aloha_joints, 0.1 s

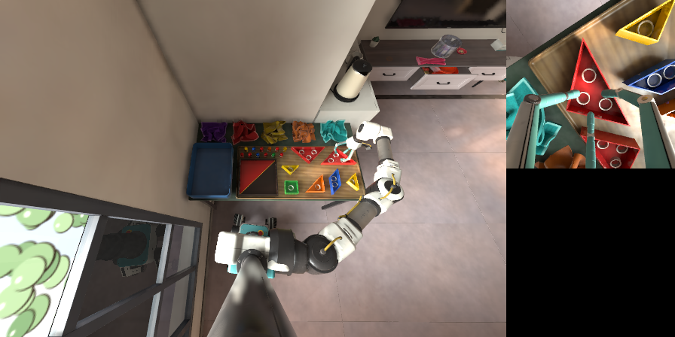R joints 80 53 -88 43 -89 78 43, 637 -524 795, 0 0 -100, -60 80 0, 48, tips 0 -31 200, 26 15 199, -26 15 200. Torso joints 331. Base. Camera 77 -5 1831, 36 5 -93, 11 -99 -1
[1.395, 0.931, -1.543, 0.759, -1.558, 1.361, 0.754, 0.28, 0.000, -0.031, 0.200, 0.026, 0.015, 0.199, -0.026, 0.015, 0.200, 0.331, 0.000, 0.000, 0.000]

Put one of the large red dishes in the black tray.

[1.373, 0.922, -1.543, 0.751, -1.555, 1.339, 0.755, 0.28, 0.000, -0.030, 0.200, 0.026, 0.016, 0.200, -0.026, 0.016, 0.200, 0.331, 0.000, 0.000, 0.000]
